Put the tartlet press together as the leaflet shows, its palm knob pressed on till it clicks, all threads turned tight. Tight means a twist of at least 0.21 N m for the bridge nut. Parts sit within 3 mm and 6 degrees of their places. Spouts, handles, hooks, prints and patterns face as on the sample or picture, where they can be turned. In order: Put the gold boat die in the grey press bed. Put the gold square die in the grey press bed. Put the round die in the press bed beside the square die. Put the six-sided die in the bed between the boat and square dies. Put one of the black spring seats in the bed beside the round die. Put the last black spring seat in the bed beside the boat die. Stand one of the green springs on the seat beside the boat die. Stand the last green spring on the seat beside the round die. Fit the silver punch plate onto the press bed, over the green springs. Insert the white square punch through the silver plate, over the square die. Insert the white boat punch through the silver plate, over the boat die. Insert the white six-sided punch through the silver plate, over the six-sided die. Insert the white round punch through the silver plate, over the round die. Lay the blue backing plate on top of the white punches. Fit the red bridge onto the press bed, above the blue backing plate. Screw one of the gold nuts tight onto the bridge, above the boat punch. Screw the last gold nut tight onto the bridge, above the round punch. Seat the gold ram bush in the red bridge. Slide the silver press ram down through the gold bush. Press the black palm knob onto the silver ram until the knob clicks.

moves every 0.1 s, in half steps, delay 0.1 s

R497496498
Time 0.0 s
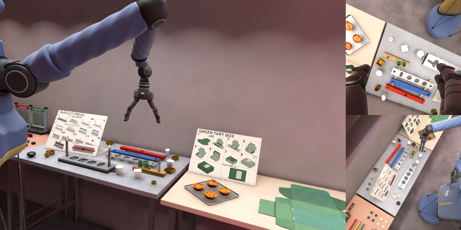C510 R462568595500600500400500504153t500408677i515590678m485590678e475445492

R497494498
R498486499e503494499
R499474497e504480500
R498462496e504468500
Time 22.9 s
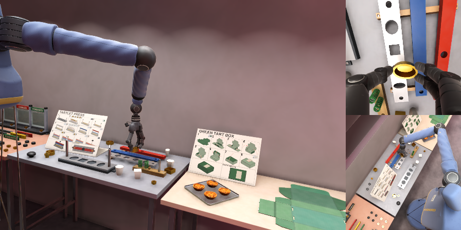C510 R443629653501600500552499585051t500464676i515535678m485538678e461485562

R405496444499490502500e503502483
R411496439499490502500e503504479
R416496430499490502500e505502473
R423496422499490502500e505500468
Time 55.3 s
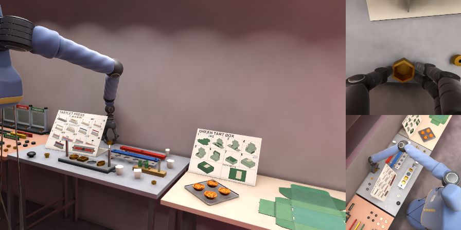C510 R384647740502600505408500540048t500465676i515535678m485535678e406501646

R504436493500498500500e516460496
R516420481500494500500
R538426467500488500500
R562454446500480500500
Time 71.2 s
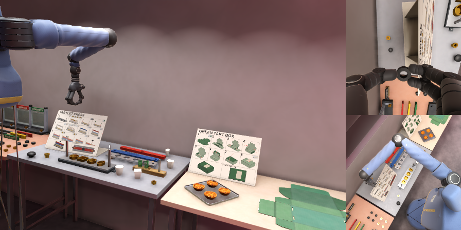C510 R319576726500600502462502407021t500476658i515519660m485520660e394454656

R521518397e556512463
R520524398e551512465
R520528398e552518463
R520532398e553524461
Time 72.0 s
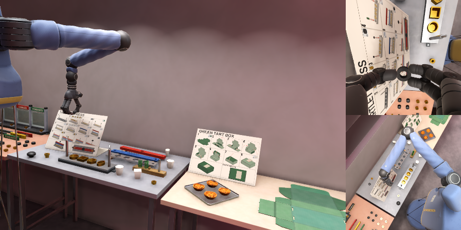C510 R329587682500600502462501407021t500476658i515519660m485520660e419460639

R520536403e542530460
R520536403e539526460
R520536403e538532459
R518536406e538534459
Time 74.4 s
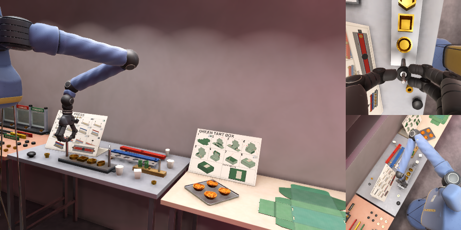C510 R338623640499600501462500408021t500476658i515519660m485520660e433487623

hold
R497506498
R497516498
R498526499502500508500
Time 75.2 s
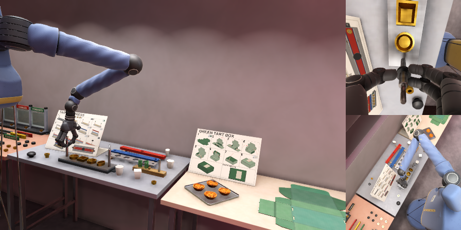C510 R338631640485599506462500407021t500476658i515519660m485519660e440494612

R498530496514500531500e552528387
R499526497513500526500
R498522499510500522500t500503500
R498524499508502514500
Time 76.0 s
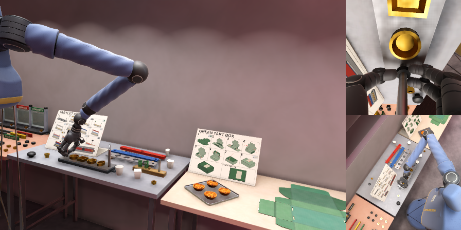C510 R338644641462591515462500407021t500476659i515520660m485518659e451503587

R497510498
R497504498t500503499
hold
hold
R497500498t500501500i500499500
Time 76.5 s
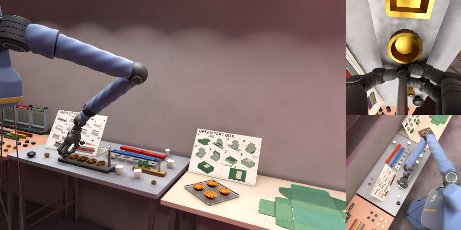C510 R338646641462591516462500407021t500476659i515520660m485518660e451505587

Rt500499500i500499500m500500499
Rt500498500i500502500m500502500
R497496498t500497500i500503500m500503500
R498484499t500496500i500505500m500505500
R498470499501500498500t500493500i500509500m500510500
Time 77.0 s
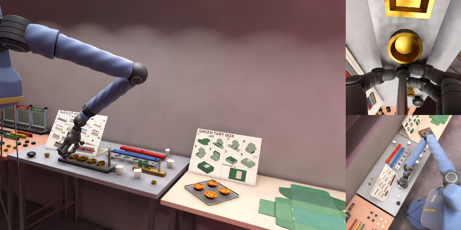C510 R338646640462591516462500407023t500474659i515520660m485519659e451505587

R498454499498500492500i500509500m500510500e503470511
R497444498494500487500t500497500e495462532
R495434501490500478500e482456562
R495426501488500470500e468448590
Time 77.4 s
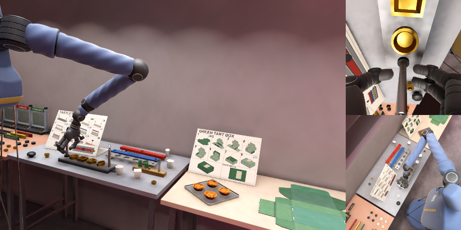C510 R338637640466593514462500407040t500467659i515530660m485530660e451499590

R495418501485500466500e452438613
R497416501487500467500e447436610
R499424502492500479500e464442569
R498434499494500490500
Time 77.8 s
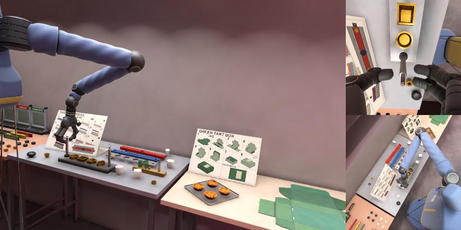C510 R338623640485599507462500408041t500467659i515531660m485531660e442487610

R500426496
R499410502
R494406522e501436503
R491412543
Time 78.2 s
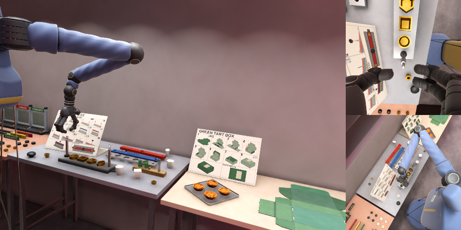C510 R338607640491600504462501408041t500467659i515531660m485531660e441476613

R490432573498500496500
R489454593e471456538
R490464603499500497500
R491468602499500497500
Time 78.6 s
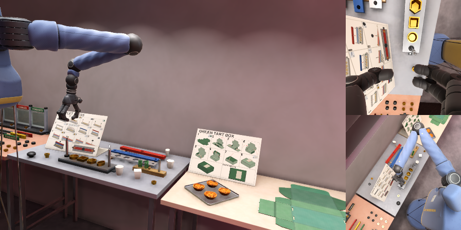C510 R337589655492600503462500408041t500468659i515531660m485531660e437464620

R491470599499500497500
R490470601e462478541
R490472601502500497500
R489470602500500496500
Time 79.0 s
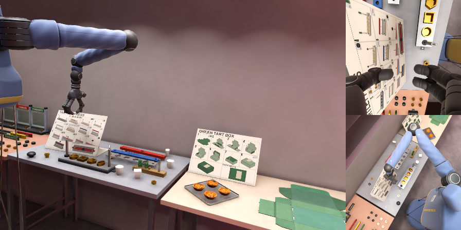C510 R336583678494600502462499408041t500468659i515531660m485531660e428458629

R489474605
R489478605502500497500e450490545
R490484603502500497500e445488547
R490490603502500497500e442494547
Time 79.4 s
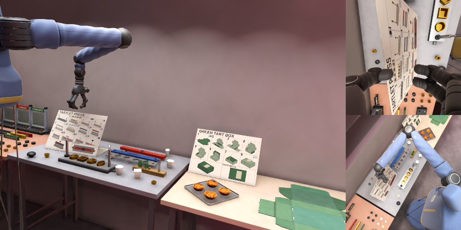C510 R334578699495600501462499408041t500468659i515531660m485531660e418455640

R490498603502500497500
R490508603502500497500
R490524601500500496500
R490538596
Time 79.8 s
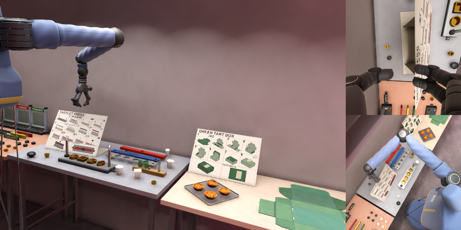C510 R332577722497600501462500407041t500468659i515531660m485531660e404455651

R491554587e429538546
R493568575
R494584554502500497500
R496596535
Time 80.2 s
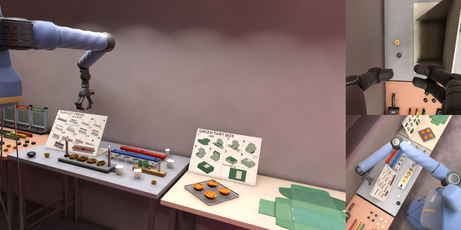C510 R331589745499600499462499407041t500468659i515531660m485531660e387462661

R497604517
R500606504
R498608496
R499608495
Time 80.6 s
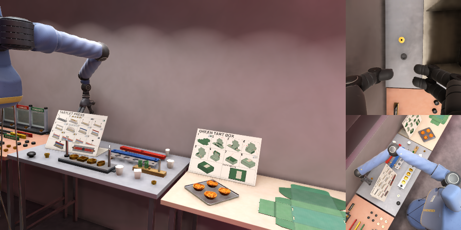C510 R330612751500600499462499407041t500468659i515531660m485531660e378478666

R499604495e467572504
R499594495
R499570495
R498546496
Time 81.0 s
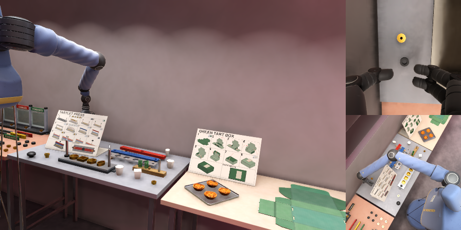C510 R330634751500600499462499407041t500468659i515531660m485531660e372492667

R498522496
hold
hold
hold
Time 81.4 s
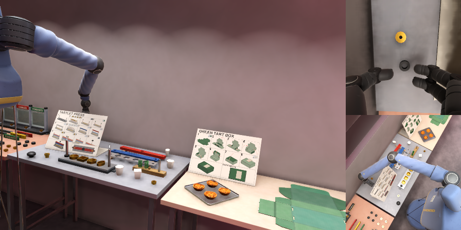C510 R331641751500600500462500407041t500468659i515531660m485531660e371497666

R498516499
R497536501
R497546498
R498542499
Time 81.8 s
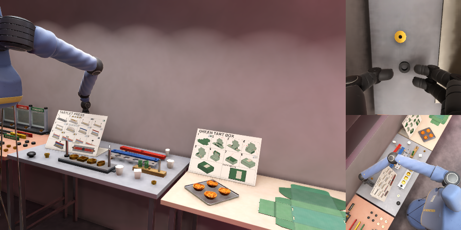C510 R331644751500600500462500407041t500468659i515531660m485531660e369500666

R498534496
R497522498
R498508499
hold
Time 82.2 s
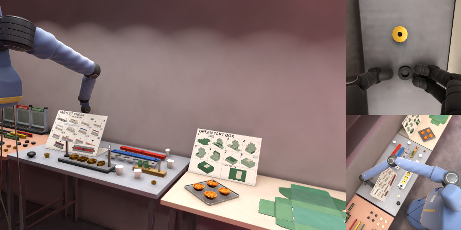C510 R330653751500600500462500407041t500468659i515531660m485531660e365506666

R499498497
hold
Rt500506500i500496500m500496500
Rt500507500i500495500
Rm500496501
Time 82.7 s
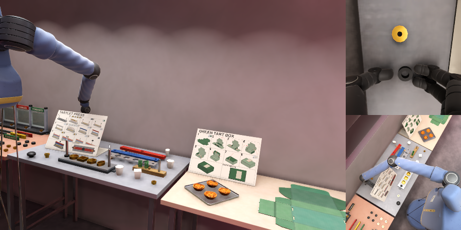C510 R330654751500600500462500407040t500469659i515531660m485530660e365507666

Ri500495500m500496500
Ri500495500m500495500
Rt500501500m500495500
Rt500502500i500495500m500495500
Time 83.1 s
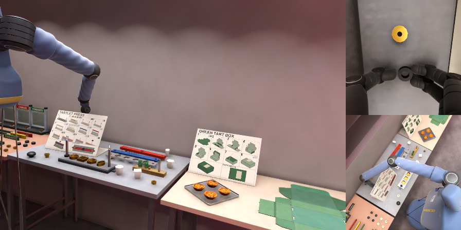C510 R330654751500600500462500407028t500474659i515524660m485525660e365507666

Rt500503500i500495500m500495500
Rt500498500m500501500
Rt500500499i500500499m500500499
Rt500502498i500499499m500498499
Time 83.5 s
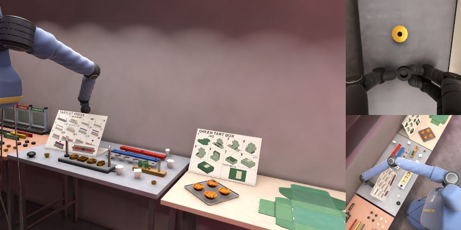C510 R330654751500600500462500407024t500475659i515520660m485521660e365507666

Ri500500499m500498499
Rt500502500m500498500
Rt500502500i500499500
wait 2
R498474499t500502499i500498499m500498499
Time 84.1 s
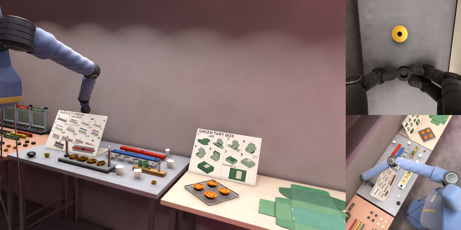C510 R330654751500600500462500407024t500475658i515521660m485521660e365507666

R498450499m500497499
R499422497t500503499
R498404496500500500500e525438505
R498394499
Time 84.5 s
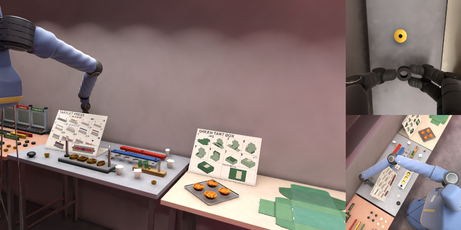C510 R330645751500600501462501407023t500475658i515521660m485521660e370500666

R497390498i500497499
R497390498
R499390497
R503390490i500498500
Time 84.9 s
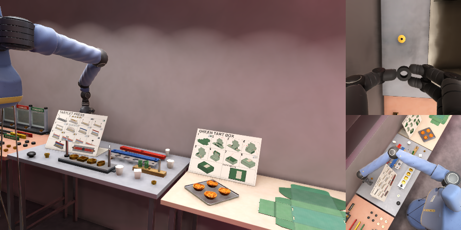C510 R330621751500600501462501407023t500475658i515520660m485521660e378484665

R510392478e532432489
R521400461e547434479
R529408447e558442469
R536420435e564448461
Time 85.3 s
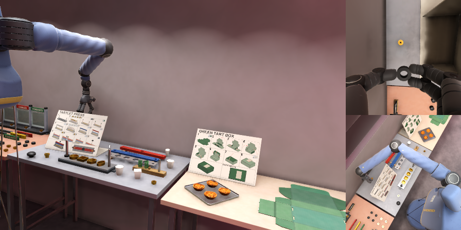C510 R333598746500600501462501407023t500475658i515520660m485521660e388468661

R541434427
R545436422
R545440420
R544446417
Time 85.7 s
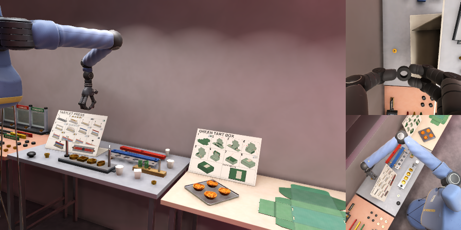C510 R341584733500600502462502407023t500475658i515520660m485521660e405456650

R546456413
R551468409
R553478406e565486432
R553488406e566490427
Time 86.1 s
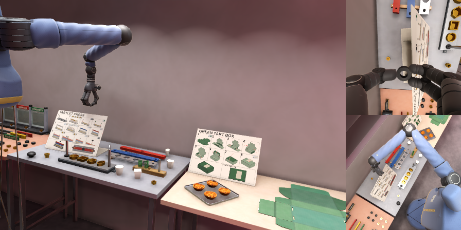C510 R353573712500600502462502407023t500475658i515520660m485521660e421451635

R553498406e565500425
R553508406
R552516408
R551524409
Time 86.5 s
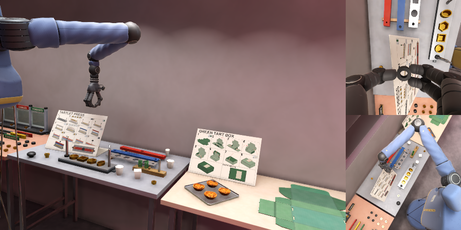C510 R366573692500600501462501407023t500475658i515520660m485521660e436450618

R551528409
R548530410e550522418
R548532410e543522419
R550532411e542526413
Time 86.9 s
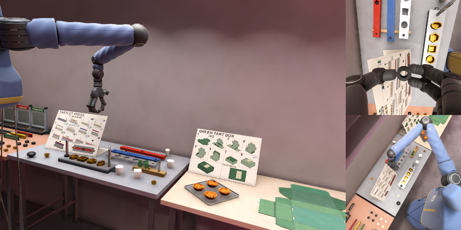C510 R377579672500600501462501407023t500475658i515520660m485521660e448454600

R550532411e540530408
R550530411e539528402
R548532410
R548530410
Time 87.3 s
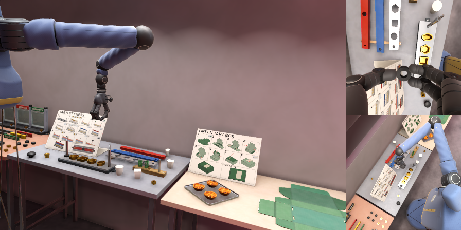C510 R389587652500600501462501407023t500475658i515520660m485521660e457460580

R548532410498500499500
R550532411
R550532411
R550530411e510524383
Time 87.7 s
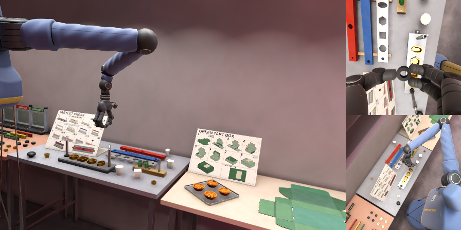C510 R401595633500600500462500407023t500475658i515520660m485521660e463467556

R547532412
R541538422
R535544437
R518544464
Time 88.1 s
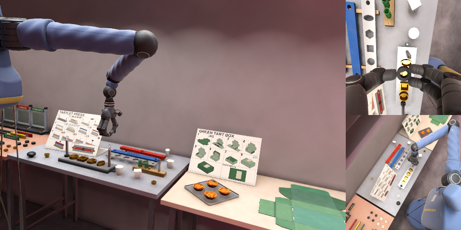C510 R412603614500600500462500407023t500475658i515520660m485521660e465472532

R504538489
R498520499
hold
hold
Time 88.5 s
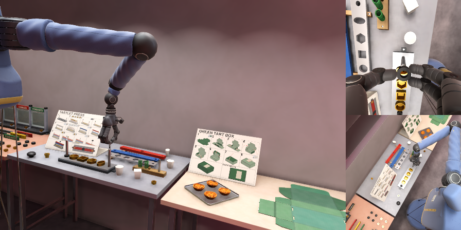C510 R415611609500600500462500407023t500475658i515520660m485521660e464474529

hold
Ri500497499m500497499
hold
R496498502
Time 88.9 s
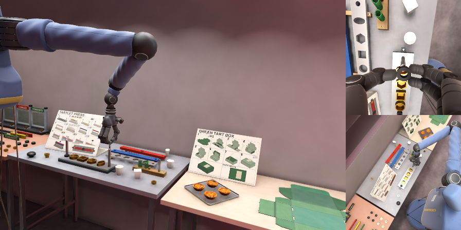C510 R415611609500600500462500407023t500475658i515520660m485521660e464474528

hold
hold
hold
R498508499503500499500
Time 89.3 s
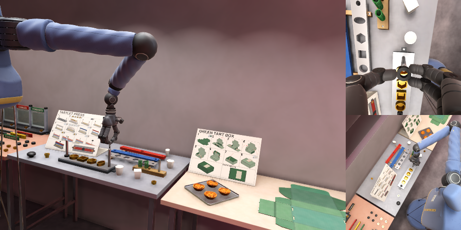C510 R414611610500600500462500407023t500475658i515520660m485521660e464474529

R499522497504500498500
R499528497
R498526499e497518501
R497522501
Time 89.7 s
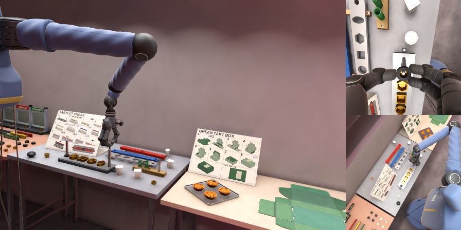C510 R415615609501600501462502407023t500475658i515520660m485521660e464475530

R498520496
R498512499
R497508498
R497506498
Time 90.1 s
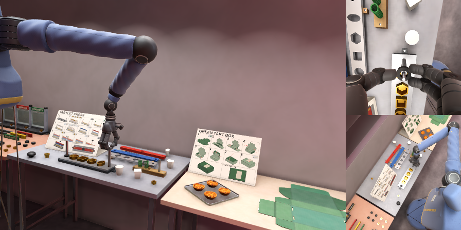C510 R415621610501600501462502407023t500475658i515520660m485521660e464478532

R498508499
hold
hold
hold
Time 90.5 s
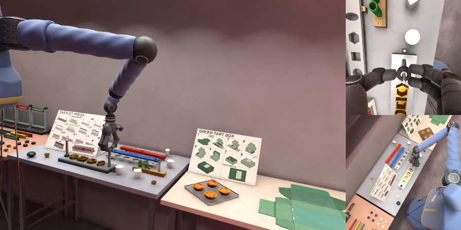C510 R415623610501600502462502407023t500475658i515520660m485521660e464478532

hold
R497506498
R497516498
R498524499504500509500
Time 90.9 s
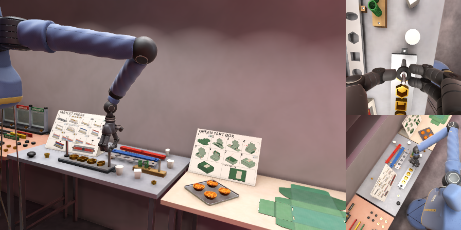C510 R415624610501600502462502407023t500475658i515520660m485521660e464478533

R498530499508500518500
R498532496511500525500
R498532496513500529500
R499532497514500531500
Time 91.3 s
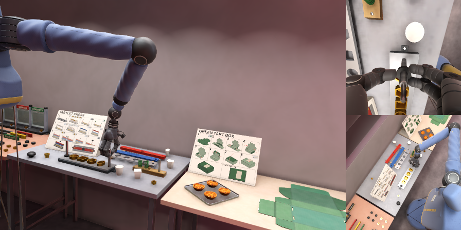C510 R415630610490599506462501408023t500475658i515520660m485521660e464479528

R499530497514500531500
R501524498513500529500
R501520498512500523500
R498522499506500513500t500503500i500497499m500497499
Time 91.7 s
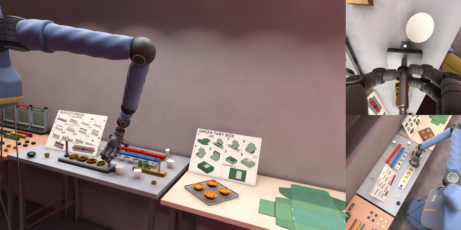C510 R414638610466593515462502408021t500477658i515519660m485520660e464480522

R497526498
R497526498
R497522498
R497516498
